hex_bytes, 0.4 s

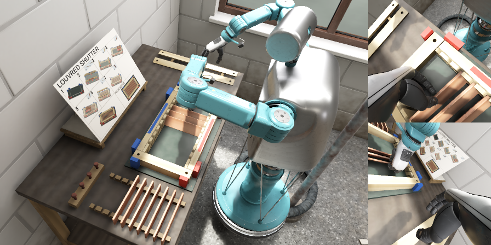R 201 917 1198, 0 100 0, -99 0 -15, 49, tips 15 14 124, 21 79 126, 4 79 125. L 100 989 936, -27 72 -64, -27 -69 -67, 9, tips 15 -36 125, 21 -60 125, 4 -60 125. Base. Camera 1040, 5 76 65, 100 -7 0

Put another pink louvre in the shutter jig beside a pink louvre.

8008008008008008007AE8008008008008008008008008007A1B36888916989626D82800814800800800800800800800800800800
